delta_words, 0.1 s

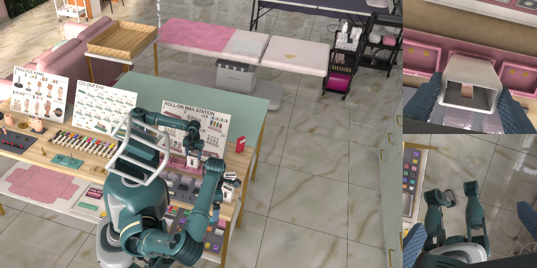R 78 1076 887, 0 100 0, 19 0 -98, 110. L 4 1371 1481, 1 100 1, 95 0 -32, 63. Base. Camera 1466, 2 63 77, 100 -4 0

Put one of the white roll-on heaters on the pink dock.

R right 0 L open 15 B500500500
